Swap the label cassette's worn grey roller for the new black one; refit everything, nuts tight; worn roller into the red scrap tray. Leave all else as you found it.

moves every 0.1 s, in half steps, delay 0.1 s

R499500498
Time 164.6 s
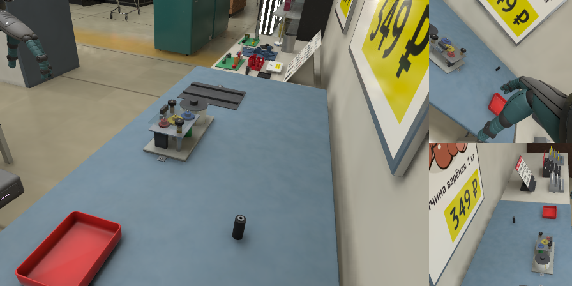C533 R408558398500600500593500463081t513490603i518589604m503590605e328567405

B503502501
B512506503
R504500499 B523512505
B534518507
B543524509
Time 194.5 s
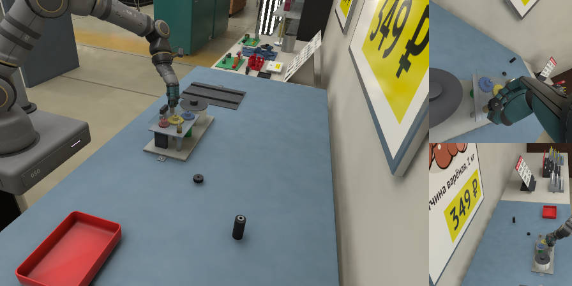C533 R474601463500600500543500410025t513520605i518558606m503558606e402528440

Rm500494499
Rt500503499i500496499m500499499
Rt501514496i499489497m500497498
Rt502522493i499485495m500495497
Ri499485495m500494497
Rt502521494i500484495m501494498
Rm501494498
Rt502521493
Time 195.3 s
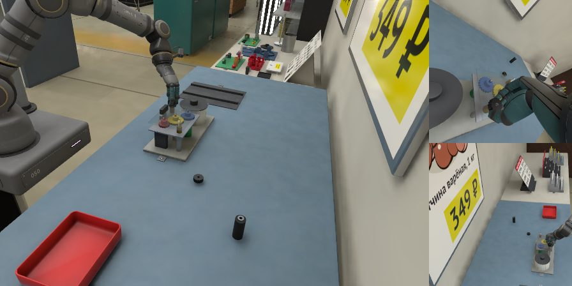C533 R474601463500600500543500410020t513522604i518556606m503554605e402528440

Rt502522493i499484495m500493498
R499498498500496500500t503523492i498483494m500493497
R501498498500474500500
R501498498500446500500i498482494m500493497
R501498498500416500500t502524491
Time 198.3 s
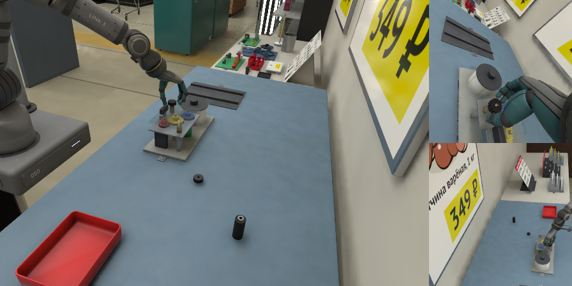C533 R475601464500600500591500542037t512514605i518564606m503563605e389518420

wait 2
R507500502
R517502508
R523502508
R524500497
R525498491
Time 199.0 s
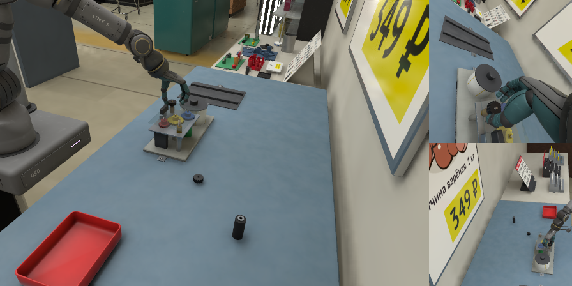C533 R477601465500600500591500542040t512512605i518565605m503564605e392518420

R528498490t500505499
R531500498t499508499
R529498509t500511499
R522498519t501514499
R513498525t505515499
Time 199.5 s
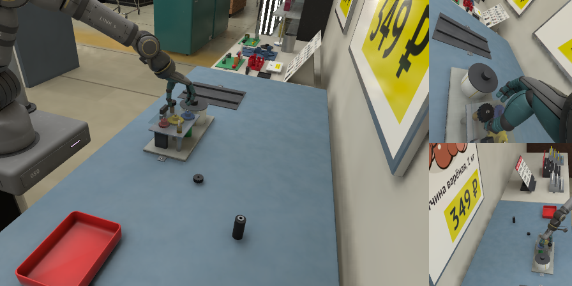C533 R481601464500600500591500542046t509506604i518565605m503564605e396520420

R500498531t508514499
R487498528t510510500
R479498520501500502500t510503500
R474500509t509497501
R473500499t506494502
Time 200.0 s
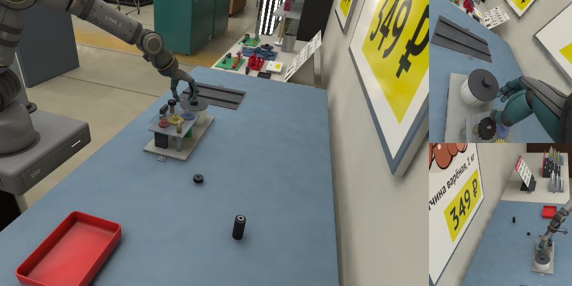C533 R482601469500600500591500542027t513525603i518565605m503564605e397521422

R476500488500500500500t502492502
R482500478t499491502
R491500474t497491501
R500498471t495491501
R511498472t492492500
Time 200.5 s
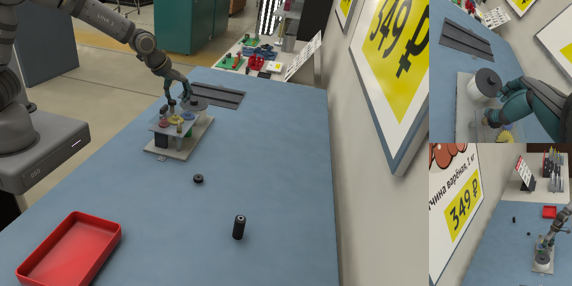C533 R477601468500600500591500542033t521518604i518565605m503564605e393519421

R520498476t491495500
R527500484t490499500
R530498496t490504499
R529498507t491508499
R523498516t495512499
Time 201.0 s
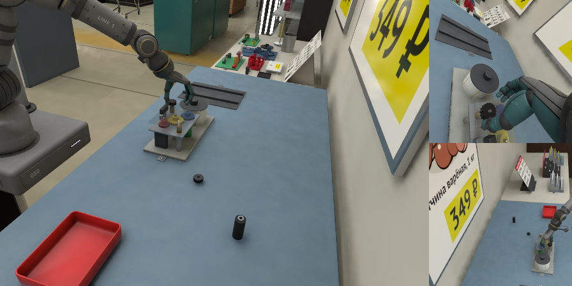C533 R480601464500600500591501542048t515504605i518565605m503564605e395520420

R513498523t500513500
R504498528t504514500
R491498527t508512500
R482498524t512509501
R473500514t514503501
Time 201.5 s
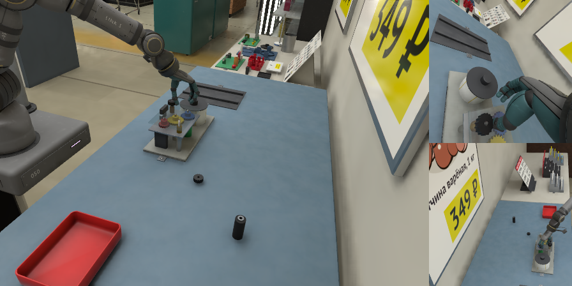C533 R483601467500600500590500543034t501518602i518565605m503564605e397521421

R470500504t514497502
R472500489t511492502
R480500479t506488502
R490500472t502487502
R500500471t497486502
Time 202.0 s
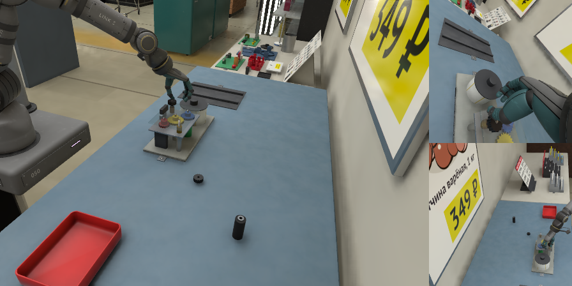C533 R478601469500600500591500542028t521524603i518565605m503564605e393519421

R511500472t495488501
R519500478t491491501
R527500484t490496500
R529500494t491501500
R528500505t490507500
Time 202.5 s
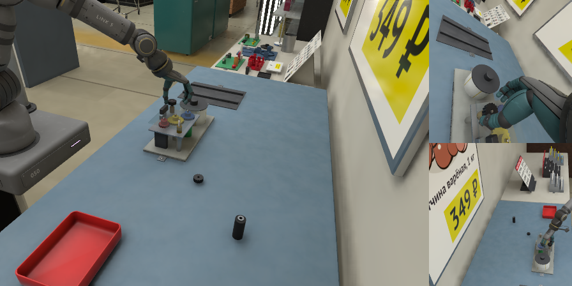C533 R479601464500600500591500542046t521506605i518565605m503564605e394519420

R523498515t492512500
R515498525t495516500
R504498528t501517500
R493498529t507517500
R482498524t512515500
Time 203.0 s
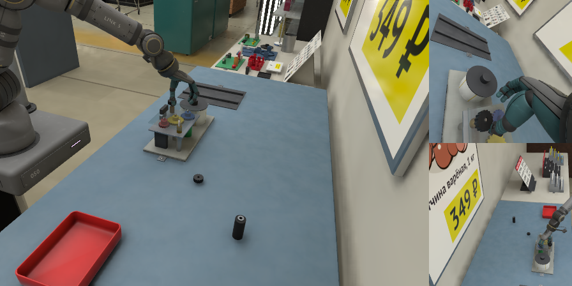C533 R483601466500600499591501542044t500508603i518565605m503564605e397521421

R474498518t516509500
R470500504t516501501
R473500491t513494502
R480502481t508489502
R488502472t503487503
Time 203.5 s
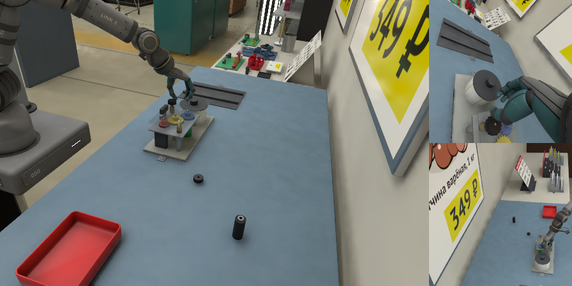C533 R479600469500600500590500543024t517528602i518565605m503564605e394520422

R498502471t498485502
R510500470t496486502
R518500476t492489501
R527500484t490493501
R529500494t488499500
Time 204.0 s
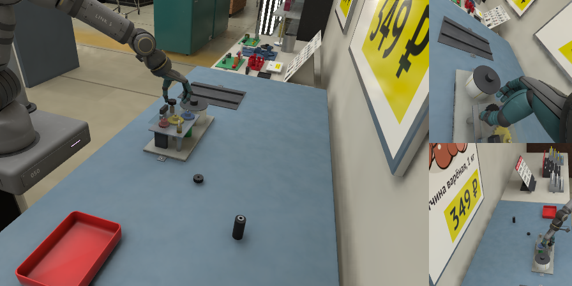C533 R478601465500600500591500542043t524509604i518565605m503564605e393519420

R528500505t490505500
R523498515t491511500
R515498525t495515500
R506498529t500517500
R493498529t506519500
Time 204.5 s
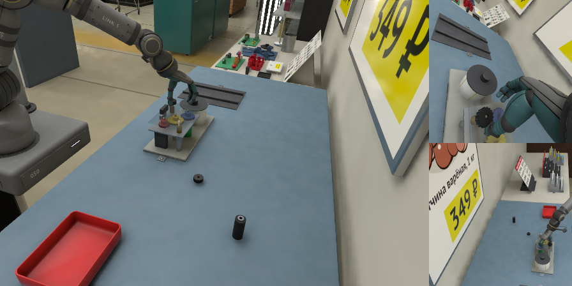C533 R482601465499600500591501542050t504502603i518565605m503564605e396521420

R484498525t512517500
R474498518t516511501
R469500507t516503501
R471500491t514495502
R478502481t509490502
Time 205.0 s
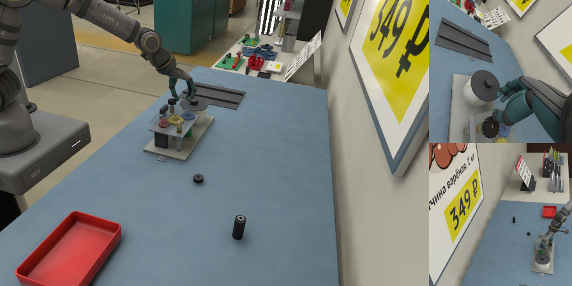C533 R481600469500600500590500543024t508528602i518565605m503564605e395520422

R489502474t504486503
R493502467t499485503
R492500463t496487502
R488500470t495491501
R485498490t494495500
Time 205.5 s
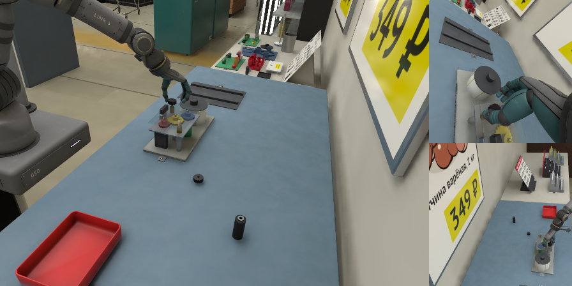C533 R477600465500600500591500542038t521513605i518565605m503564605e391518420

R487498504t494501500
R491498507t495504500
hold
hold
hold
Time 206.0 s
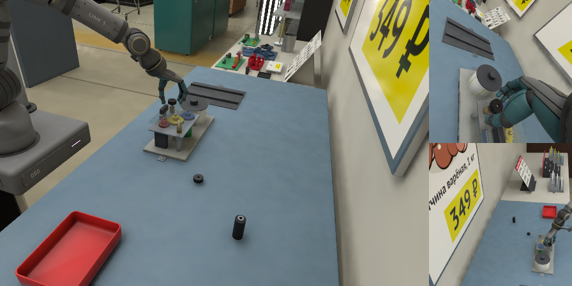C533 R474600464500600500591500542039t513513605i518565605m503564605e389518420

Rt500503500i499498500m501497500
Rt500506500i499495500m501494500
hold
Rt500506499i500495500m500494499
Rt500506499i500495500m500494499
Rt500505500i500495500m500495500
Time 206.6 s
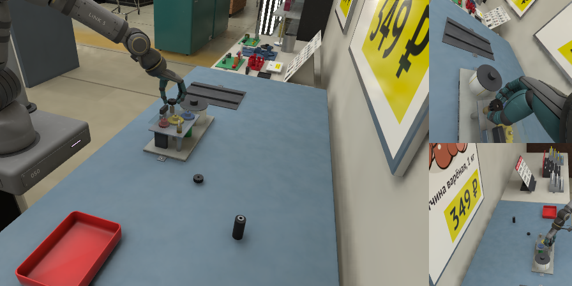C533 R474600464500600500591500542026t513520605i517559605m504557605e389518420

Rt500499500i500495500m500501500
Ri500497500m500501500
Rt500506498i500498499m500498499
Rt501512497i500495498m500495499
Rt500509498i500496498m500496499
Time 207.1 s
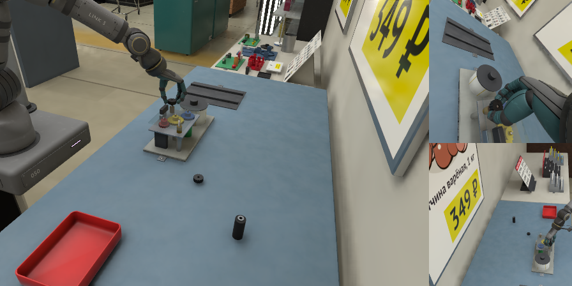C533 R474600464500600500591500542023t513521604i518556605m504557605e389518420

Rt500509499i500495499
Ri500494499m500496499
Rt500509498
hold
hold
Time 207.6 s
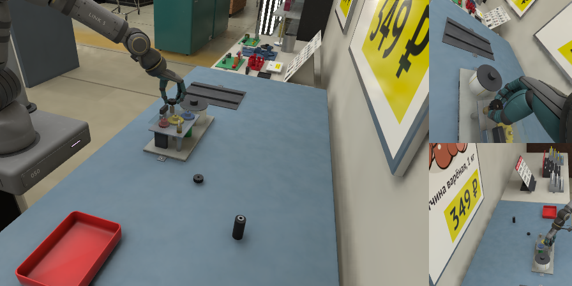C533 R474600464500600500591500542021t513522605i518555605m503556605e389518420

hold
hold
R499480498
R503460497500502500500
R513448488500514500500
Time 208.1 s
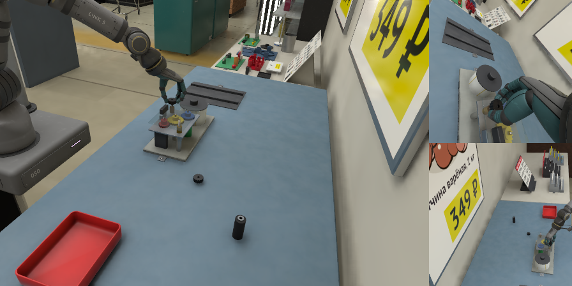C533 R474599464500600500591500542021t513522604i518555605m503556606e389518420

R529452476500530500500
R555476452500558500500
R579500433500582500500
R596518420500600500500
R605526413499610498500t501510497m500495498
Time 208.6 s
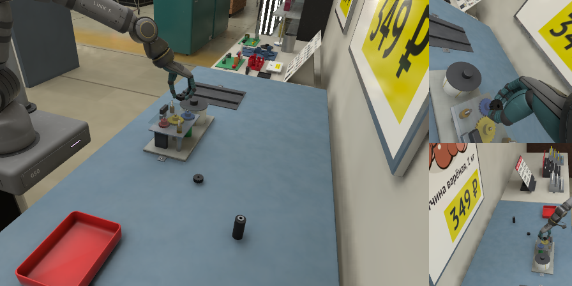C533 R482593458499600500599501515021t513522604i518555605m503556606e390518421

R603534414498614499500t501512497i499493498
R598544417497610497500t501513497i499492498m500494498
R578570431497588497500
R560594446497560497500
R540606464499538498500
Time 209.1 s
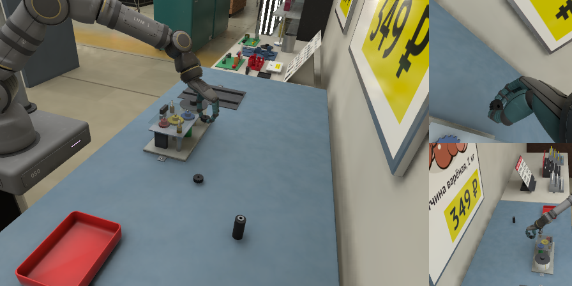C533 R502601441499600500581501442021t513522604i517555605m503556605e409530430

R527602476500526500500
R515584486
R506568492e526534503
R503552495499502498500
R501542496t500510497i500494498m501496498
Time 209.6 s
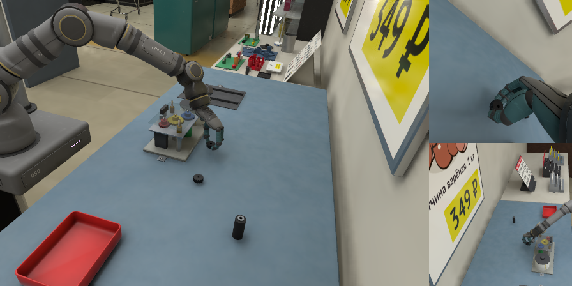C533 R508622436499600500569500427021t513522604i517555605m503556605e419542434

R499528498t500503499i500498499m500499499
R499516498t500499500i500501500m500501500
Rt500499500i500502500m500501500
Rt500499500i500502500m500502500
Rt500498500i500503500m500503500
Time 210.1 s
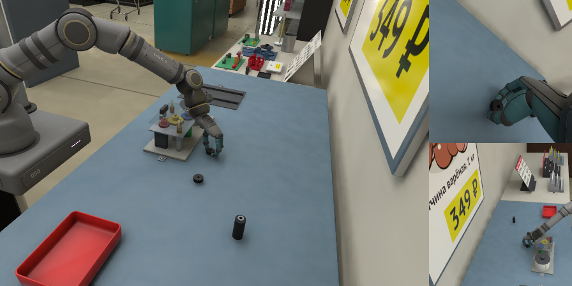C533 R509627436500600500568500427024t513520604i517556605m503557605e421545434

Rt500494500i500506500m500506500
Rt500493500i500508500m500507500
Rt500495500i500506500
hold
hold
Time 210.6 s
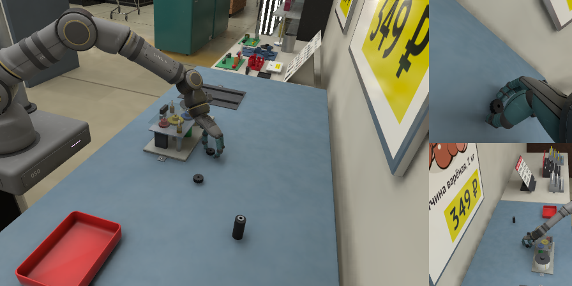C533 R509627436500600500568500427039t513513604i518565605m503565605e421545434

R499480498
R498460499t500504500i500498500m500497500
R496436501t500506500i500495500m500495500
R492420502500496500500
R483402505500494500500t500504500i500495500m500496500
R471392508499490498500t500504500i500498500m500499500
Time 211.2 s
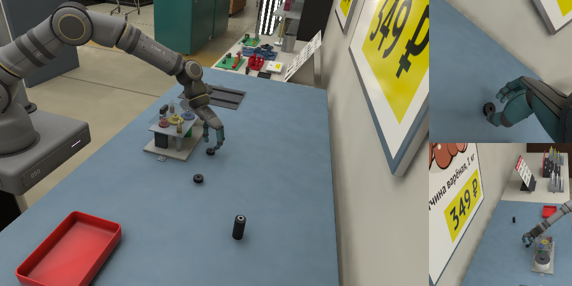C533 R508618436500600500569500427031t513518604i517561605m503561605e418541433

R453392517498484499500t500501500m500499500
R435402526497476497500t500503500i500498500m500499500
R416424534497468497500t500499500i500499500
R401448540496462495500
R393468542496460495500t500499500i500501500
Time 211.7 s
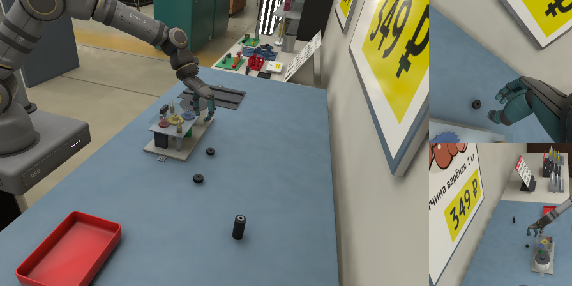C533 R500599440502600499576498435025t513521605i517558605m503559605e404526430

R389480543496458495500
R391486542497460497500
R399492538497462497500
R425506529499472498500
R453516517499482498500
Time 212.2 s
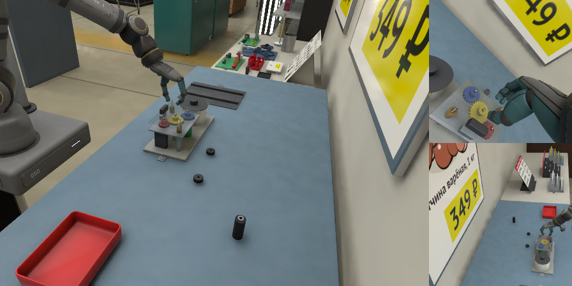C533 R475593450507600497593492463026t513520605i517559605m503559605e383516424

R477518508
hold
hold
hold
hold
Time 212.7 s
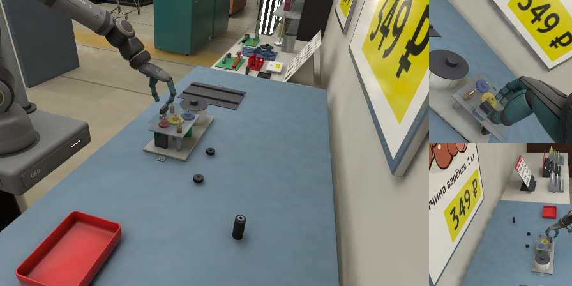C533 R469595452509600497595491471026t513520605i517559605m503559605e379515423

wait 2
R503512497
R503526497
R505534496
R505534496t500503500i500498500m500498500
R503524497t500505500i500495500m500495500
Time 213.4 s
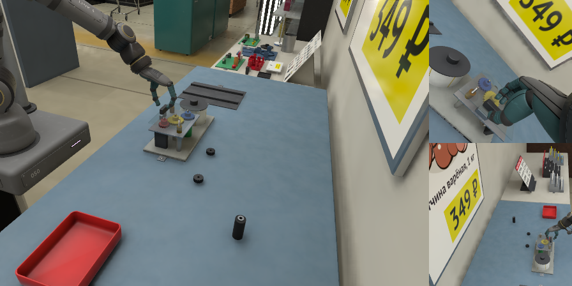C533 R470599452508600497595491471026t513520605i517559605m503559605e380516424

R501514498t500505500
Rt500505500i500495500m500495500
Rt500504500i500495500m500495500
R501500498t500504500i500495500m500495500
Rt500504500i500495500m500495500
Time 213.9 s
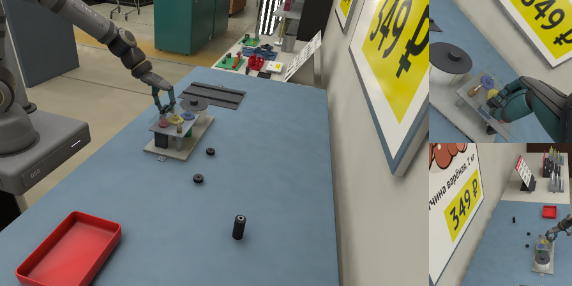C533 R470602452508600497595491471014t513526605i517553605m503552605e382516424

Rt500505500i500495500m500495500
Rt500501500i500499500m500499500
Rt500507498i500497499m500499499
Rt501512496i500494497m500497498
Rt501514495i500492497m501496498
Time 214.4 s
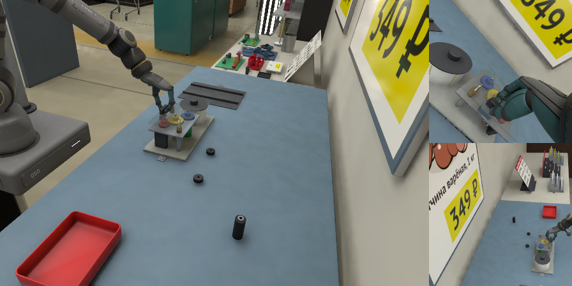C533 R470602452508600497595491471009t513527605i518549606m503549606e382516424

hold
Rt501514496i499491497m501494498
hold
hold
R499480498
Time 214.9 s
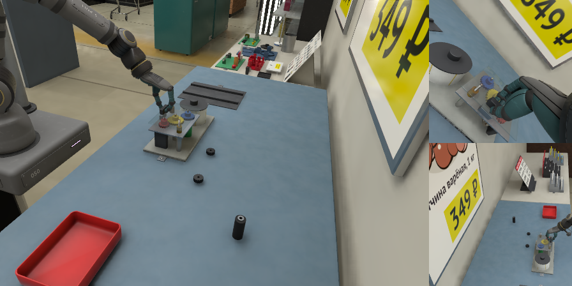C533 R470602452508600497595491471007t513529605i518549605m504549606e382516424

R501458498
R503438497
R512430497
R539444491
R573464486499498498500
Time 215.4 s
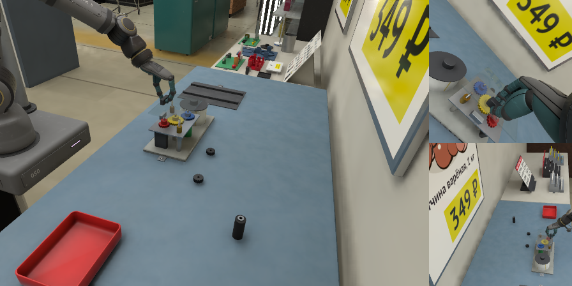C533 R471592452508600497595491471007t513529605i517549606m504549606e379515423

R605490482497500497500
R623506479
R629526477497500497500
R627542478498500494500
R619564480
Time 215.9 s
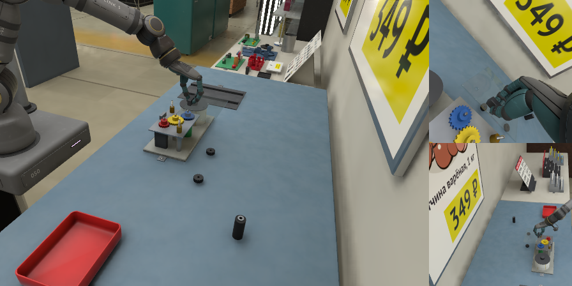C533 R494592448509599496595490471007t513529605i517549606m504549606e393520427

R609580480498500494500
R603590482
R599594483498500494500
R593592483
R583586485
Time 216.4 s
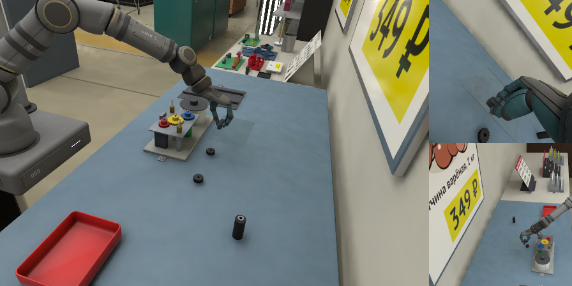C533 R514607445511599495595488471007t513529605i517549606m504549606e414534431

R561574489
R539562491
R519552495
R508544498t501510497i500493498m500495498
R502530499t500503499i500498499m500498499
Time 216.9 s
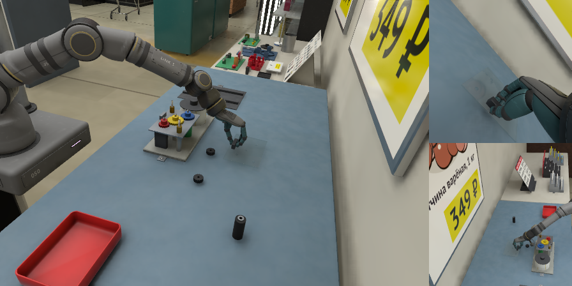C533 R527623443513599494595486471007t513529605i517549606m504549606e425550432

R500516500499500498500t500499500i500501500m500501500
Rt500499500
Rt500498500i500502500m500502500
Rt500497500i500502500m500503500
Rt500494500i500506500m500506500
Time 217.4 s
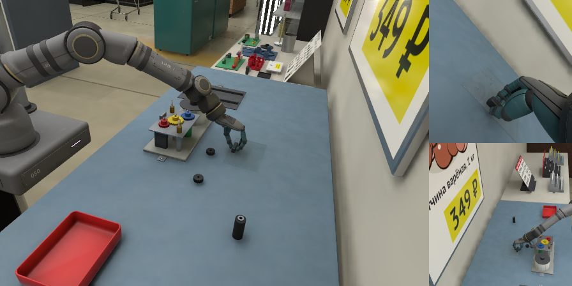C533 R527626443514599494594485471011t513528605i518551606m504551606e426552433

Rt499488499i500509499m500509499
Rt499488499i500507499m500507499
Rt499493500i500504500
Rt500499500
Rt500502500
